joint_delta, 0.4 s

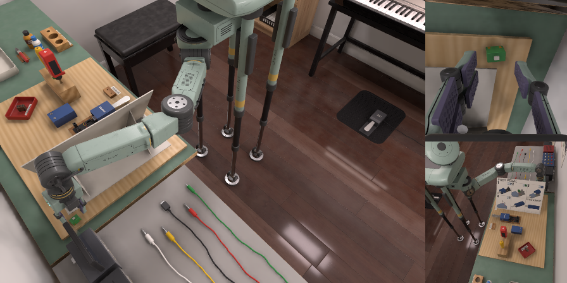R joints -45 100 86 55 80 88 74, 899 170 85, 18 -11 -98, 98 10 17, 46. Torso joints 564. Base. Camera 817 715 941, -39 -42 -82, -72 69 -1

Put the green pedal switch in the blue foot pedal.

R503491505498504493502500
